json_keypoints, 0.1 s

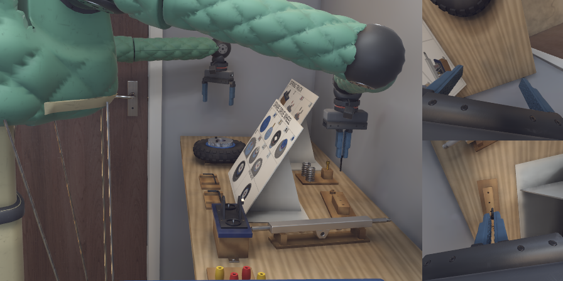R 760 -294 176, 0 0 -100, -87 50 0, 7. L 886 487 182, 0 0 -100, -41 91 0, 110. Base. Camera -413 -1347 591, 55 80 -25, 83 -56 3
{"right": {"points": [759.6, -294.7, 296.1, 771.5, -301.2, 176.1, 748.0, -287.6, 176.1]}, "left": {"points": [885.4, 486.9, 302.4, 858.9, 546.3, 182.4, 912.7, 427.9, 182.3]}, "base": [0.0, 0.0, 0.000]}

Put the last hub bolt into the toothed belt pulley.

{"right": {"points": [763.1, -255.0, 332.2, 772.3, -258.1, 212.2, 753.5, -251.4, 212.3]}, "left": {"points": [886.4, 487.4, 301.6, 859.8, 546.6, 181.5, 913.6, 428.3, 181.6]}}
